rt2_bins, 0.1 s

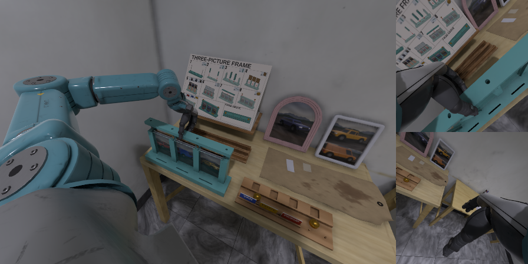R 396 -334 283, 0 0 -100, 100 0 0, 96, tips 15 -12 123, 21 106 124, 4 106 125. L 401 472 203, -20 -8 -98, -93 -30 21, 31, tips 15 -1 125, 20 -46 117, 5 -47 116. Base. Head 51 39. Camera 119 66 606, 49 60 -63, 77 -64 0

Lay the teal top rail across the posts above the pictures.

0 128 128 128 128 128 128 0 128 128 128 128 128 128 128 128 128 128 128 126 129 129 130 213 128 128 128 128 128 128 128 128 128 128 128 128 128 128
